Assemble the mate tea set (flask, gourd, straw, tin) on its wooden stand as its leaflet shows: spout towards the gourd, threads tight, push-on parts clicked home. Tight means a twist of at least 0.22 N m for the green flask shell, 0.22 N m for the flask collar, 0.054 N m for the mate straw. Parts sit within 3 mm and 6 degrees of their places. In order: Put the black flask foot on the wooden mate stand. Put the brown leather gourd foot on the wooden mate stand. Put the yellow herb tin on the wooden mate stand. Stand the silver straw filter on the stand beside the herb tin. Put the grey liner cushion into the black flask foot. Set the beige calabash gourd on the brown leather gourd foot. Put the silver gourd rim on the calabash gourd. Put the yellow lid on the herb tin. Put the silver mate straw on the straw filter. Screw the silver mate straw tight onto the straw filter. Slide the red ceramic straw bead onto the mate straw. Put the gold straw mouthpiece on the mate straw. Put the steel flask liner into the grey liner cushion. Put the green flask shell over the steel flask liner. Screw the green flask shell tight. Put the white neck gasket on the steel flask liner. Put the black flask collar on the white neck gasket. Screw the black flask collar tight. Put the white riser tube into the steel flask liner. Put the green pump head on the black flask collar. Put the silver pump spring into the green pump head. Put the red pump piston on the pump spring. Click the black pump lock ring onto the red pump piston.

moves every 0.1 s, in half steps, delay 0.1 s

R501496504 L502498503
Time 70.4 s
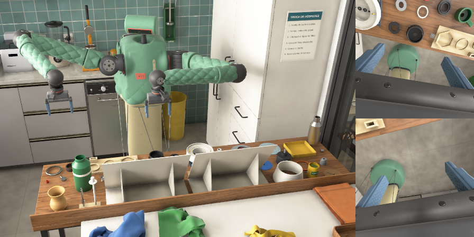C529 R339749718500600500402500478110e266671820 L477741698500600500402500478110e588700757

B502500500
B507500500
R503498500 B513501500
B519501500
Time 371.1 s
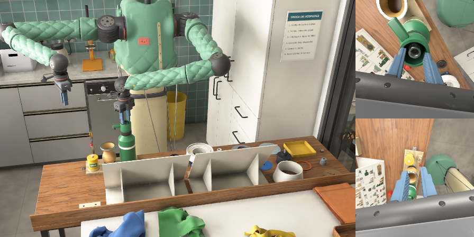C529 R359714680500600500446500584023e270646769 L432750697500600501561499579034e555665696

hold
hold
L507474500
L515456494e507474500
L533472482e525476504
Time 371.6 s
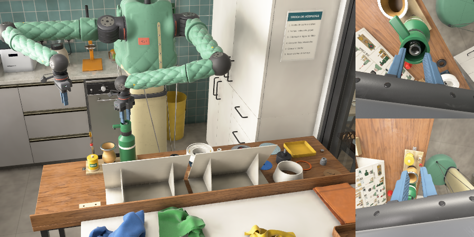C529 R359714680500600500446500584023e270645769 L434746696500600501561499579034e557662696

L553506468498500501512
L566538459
L570558456
L568572457
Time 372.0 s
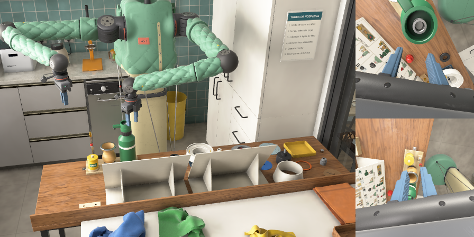C529 R360714680500600500446500584023e270646769 L446752687500600500561500579046e568663700

L566576459
L565578460
L563578461e524538517
L563580461e515536514
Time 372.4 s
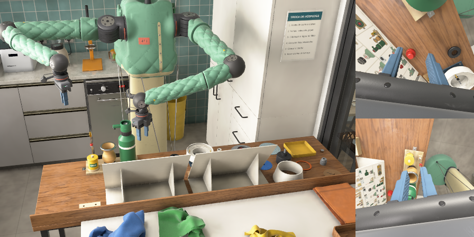C529 R359714680500600500446500584023e270645769 L459770678500600501561500579046e576672705

L563578458
L560582463
L556582465
L553588468
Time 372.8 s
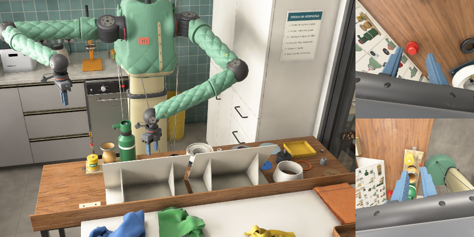C529 R359714680500600500446500584023e270645769 L472788670500600501561500579046e581680709

L544582472e491544509
L527568483e481536501
L514548492
L504526499
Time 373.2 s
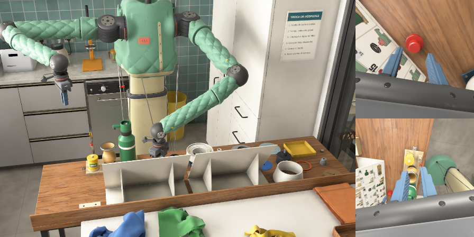C529 R359714680500600500446500584023e270645769 L479803665500600501561500579046e580687711

hold
hold
hold
L504514502499498498500
L504532502
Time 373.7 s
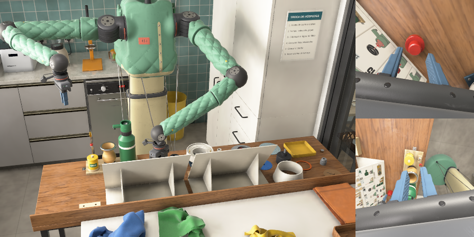C529 R359714680500600500446500584023e270645769 L479804665500600500561500579046e580688711

L502538503
L502532503
L502524503
L502516503
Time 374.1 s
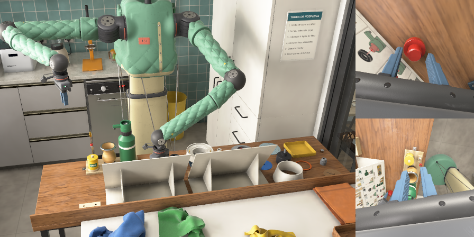C529 R359714680500600500446500584023e270645769 L479812665501600500560500580046e578693712

L501506502
hold
hold
L502496503500500500477
hold
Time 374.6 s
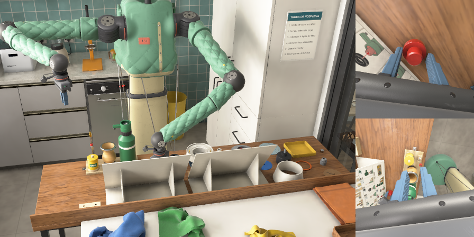C529 R359714680500600500446500584023e270645769 L479814665501600500560500580046e578694712

L501498502
hold
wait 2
L501498502498500501494
hold
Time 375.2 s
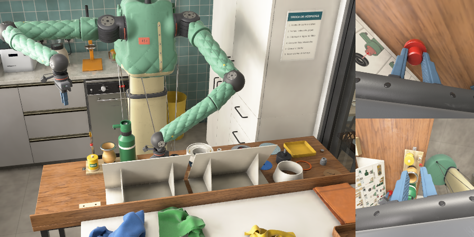C529 R359714680500600500446500584023e270645769 L479814665501600500560500580027e578694712

L502498503500500500500
hold
hold
L500466503
L500432503e509464491
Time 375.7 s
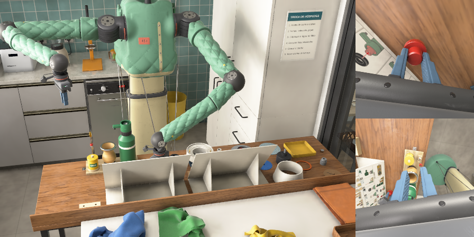C529 R359714680500600500446500584023e270645769 L479814665501600500560500580027e578693712

L498406504e511448488
L494398509e511444488
L485392513e505446487
L478390518e501450487
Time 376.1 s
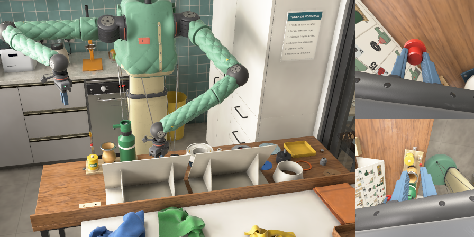C529 R359714680500600500446500584023e270645769 L478794666500600499560500580027e583680710

L472396522e495452486
L467400526e489452484
L460404530
L454408535
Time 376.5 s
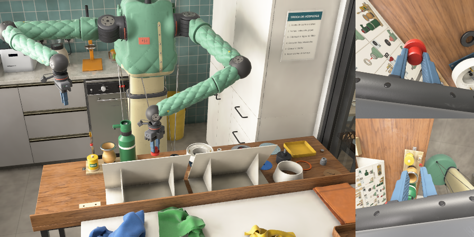C529 R359714680500600500446500584023e270645769 L471772670500600499560500580027e583669708

L447412539
L443416545e462466478
L439420545e453464474
L436424547
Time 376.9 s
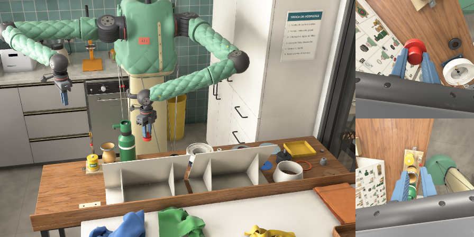C529 R359714680500600500446500584023e270645769 L460754678501600499560500580027e577661704

L432428550
L432432550
L429440552
L431452551e427484476
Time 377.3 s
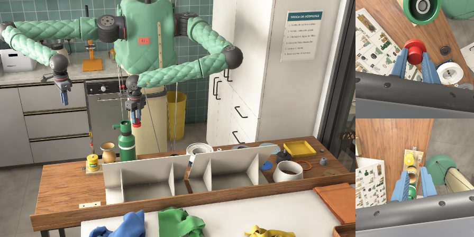C529 R359714680500600500446500584023e270645769 L445740688501600500560500580027e565655699

L439480545e432498479
L455510536
L477534523
L492536510
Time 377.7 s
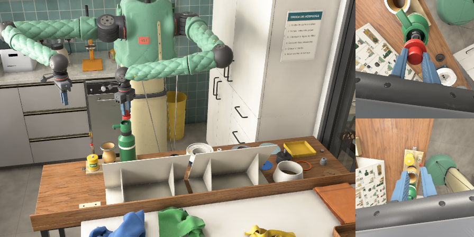C529 R359714680500600500446500584023e270645768 L433738696501600500560500580027e555656696

L502522503
hold
L502498503
L500498503
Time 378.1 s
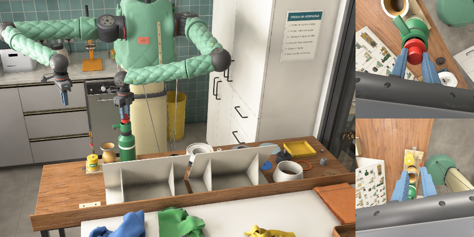C529 R360714680500600500446500584023e270645769 L433743697501600500560500580027e555658696

hold
hold
hold
hold
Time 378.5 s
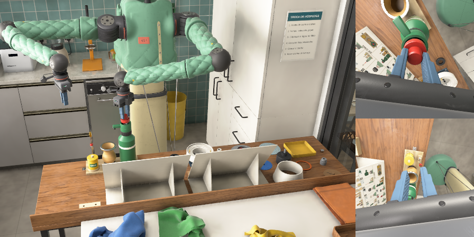C529 R359714680500600500446500584023e270645769 L432743697501600500560500580027e555659696

L502498503
hold
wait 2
L501504502
L502512503
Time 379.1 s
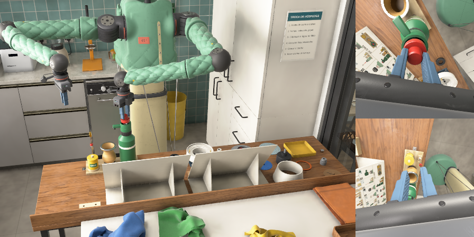C529 R359714680500600500446500584023e270645769 L432743697501600500560500580027e555659696

L502520503
L502522503
L502520503
L501518502
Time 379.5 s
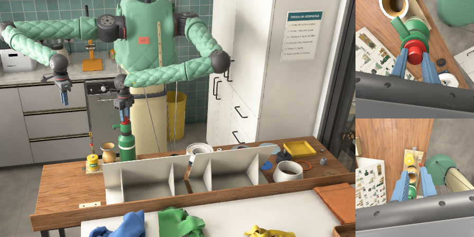C529 R359714680500600500446500584023e270645769 L432748697501600500560500580027e555662696

L501510502
L502502503
hold
hold
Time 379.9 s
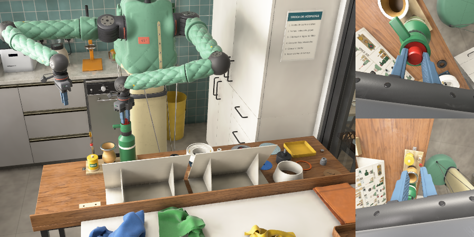C529 R359714680500600500446500584023e270645769 L432750696500600500560500580027e554663696

L502500503500502500510
hold
hold
hold
hold
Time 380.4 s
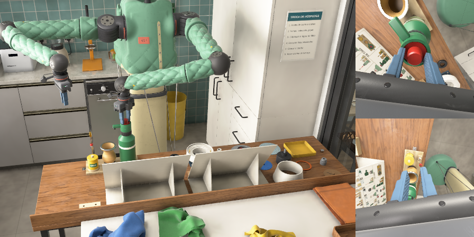C529 R359714680500600500446500584023e270645769 L432750696500600500561500579037e554663696

hold
hold
hold
L502496503
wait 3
L502466503
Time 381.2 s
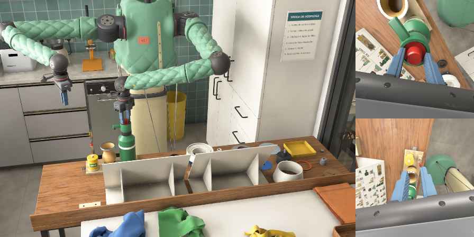C529 R359714680500600500446500584023e270645769 L432750697501600500561500579037e555663696

L506438505e505464497
L523440508
L544462513500500500540
L569496518500498500540
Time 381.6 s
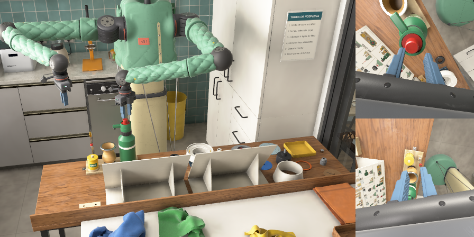C529 R359714680500600500446500584023e270646769 L437740698500600500561500579037e560656697

L585532521500500500540
L591556522500500500524
L589564523e568530531
L585570524e563530531
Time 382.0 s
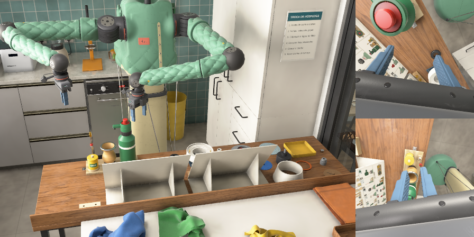C529 R360714680500600500446500584023e270646769 L455750702500600500560500580078e576661704

L582572523
L581574522
L583572520
L584574522
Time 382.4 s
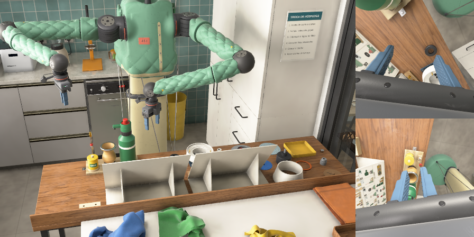C529 R359714680500600500446500584023e270645769 L472766706500600500560500580078e591668712

L581576522
L574578519e544534538
L569582518e537534535
L563586517500500500500e531538534
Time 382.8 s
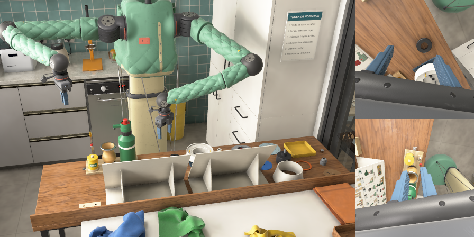C529 R360714680500600500446500584023e270645769 L488783710500600500560500580078e602676722

L557592516e525544532
L545596512e512548524
L531592510
L521576505
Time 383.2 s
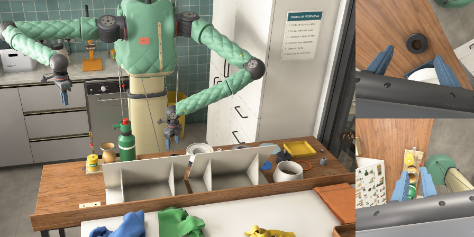C529 R359714680500600500446500584023e270645769 L498804712500600500561500580078e606686728

L509552503
L504526502
hold
hold
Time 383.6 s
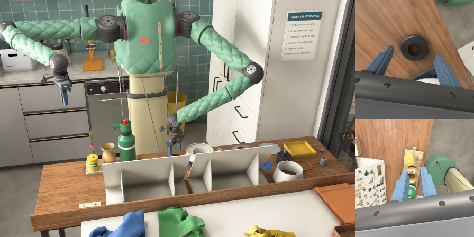C529 R359714680500600500446500584023e270645769 L499811713500600500560500580078e605690729

L501498504
L502502503
L502518503
L501536502
L501536502
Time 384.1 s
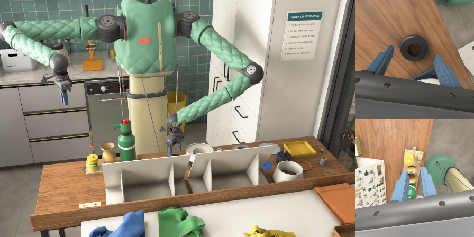C529 R359714680500600500446500584023e270645769 L499814713500600500560500580078e604693729

L501526502
L502512503
hold
hold
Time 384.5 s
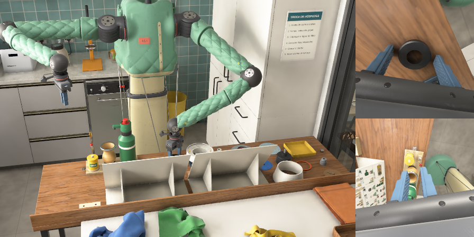C529 R359714680500600500446500584023e270645769 L499819713500600500560500580078e603695730

L501498502501500502470
hold
hold
hold
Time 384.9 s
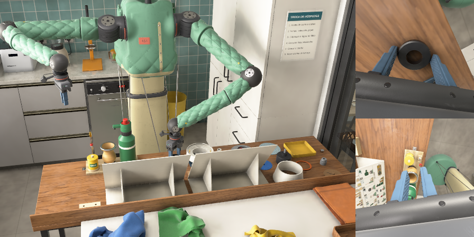C529 R359714680500600500446500584023e270645769 L499819713500600500561500580059e604695730

hold
hold
L500466503
L496434501e505460487
L486412498e503448481
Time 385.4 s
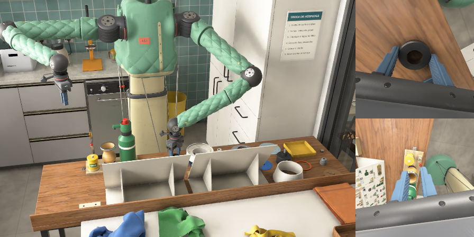C529 R359714680500600500446500584023e270645769 L499815713500600500560500580058e605691729

L476404497e496448476
L465398495
L458404493
L449408489
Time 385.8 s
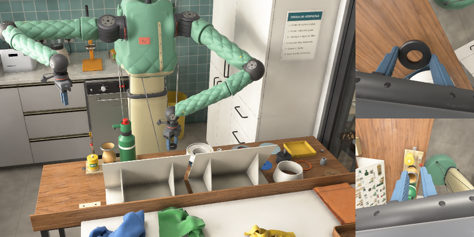C529 R359714680500600500446500584023e270645769 L493795711500600500560500580058e604680724

L443414488
L438416487e452462456
L435416487e448458453
L433422488
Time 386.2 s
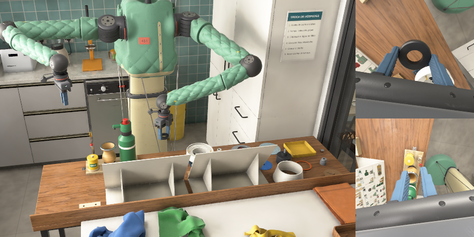C529 R359714680500600500446500584023e270645769 L480776708500600500560500580058e595672716

L430424488
L429424486
L429422486
L429422486
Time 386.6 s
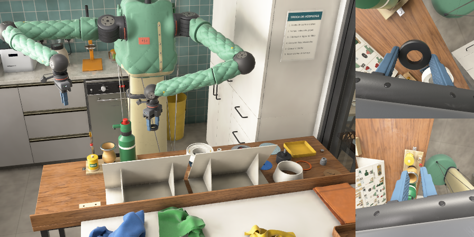C529 R359714680500600500446500584023e270645769 L465760705500600501560500580058e583665708

L432424486
L429424486e430466466
L426430486e425464467
L423434483
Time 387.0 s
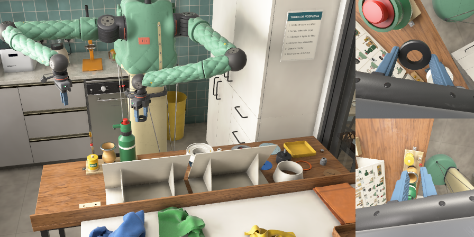C529 R359714680500600500446500584023e270645769 L449745701500600500560500580058e570657701

L426448486
L438478487
L454508493
L474528498
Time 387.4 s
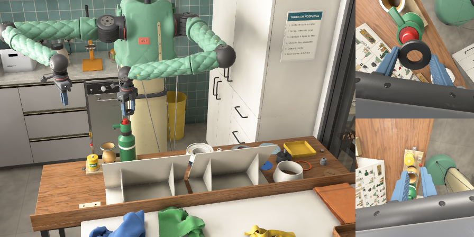C529 R359714680500600500446500584023e270645769 L434737697500600501560499580058e557656696

L493534500
L501522502
L502508503
hold
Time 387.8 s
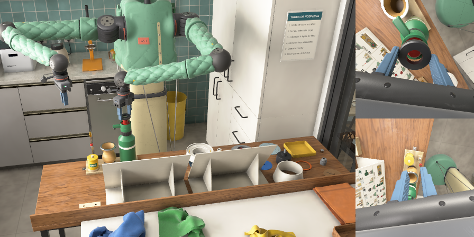C529 R360714680500600500446500584023e270645769 L432743697500600501560500580058e555659696

hold
L500504503
L501514502
L504522502
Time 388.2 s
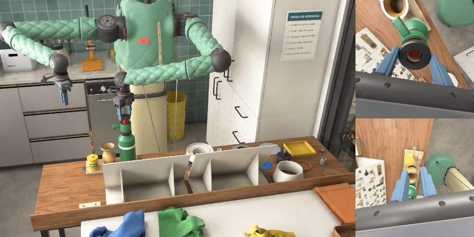C529 R359714680500600500446500584023e270645769 L432744697500600501560500580058e555660696

L504526502
L502524503e489512498
L501518502e489510498
L501516502
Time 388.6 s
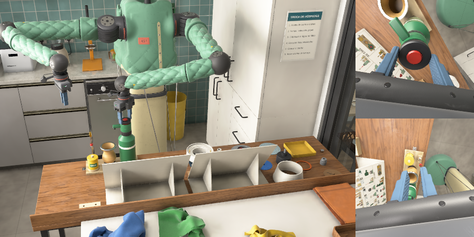C529 R359714680500600500446500584023e270645769 L432750697500600500560500580058e555663696

L501518504
hold
L502516503
hold
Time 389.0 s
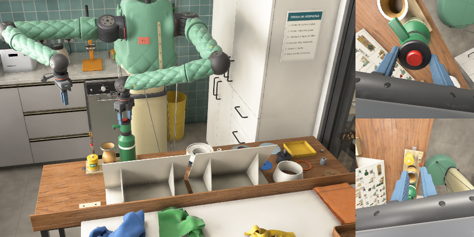C529 R359714680500600500446500584023e270645768 L432751697500600500561500580058e554663696

L502516503
L502514503
L502506503
L502498503500500500510
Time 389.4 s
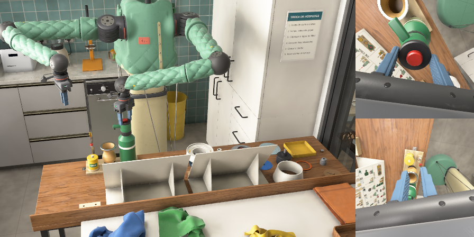C529 R359714680500600500446500584023e270645768 L432751696500600500561500580058e554663696

L501498504
hold
L502496506
hold
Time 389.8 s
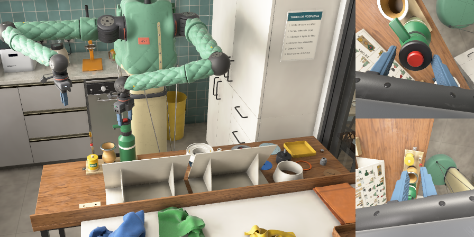C529 R359714680500600500446500584023e270645769 L432751696500600501561500580068e554663696

hold
L502496503
hold
hold
hold
